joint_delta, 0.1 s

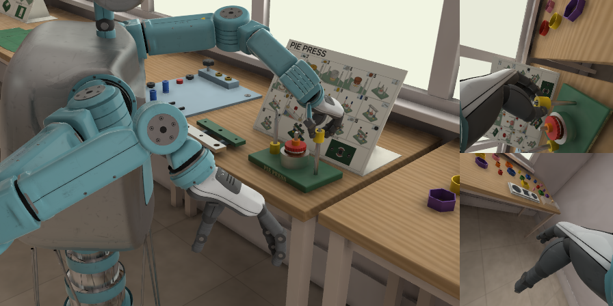R joints 114 128 -78 140 -95 81 -151, 271 -479 222, 0 0 -100, 96 -29 0, 96, tips 15 -12 123, 21 106 124, 4 106 125. L joints 106 4 -105 78 59 -99 78, 576 84 143, -7 45 -89, -97 -24 -4, 20, tips 15 -29 124, 24 -64 125, 6 -64 125. Torso joints 283. Base. Camera 153 -1137 710, 14 89 -44, 99 -15 1

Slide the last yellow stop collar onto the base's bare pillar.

L485495479495494519517485t501488497i499507498m501506498 B500500500
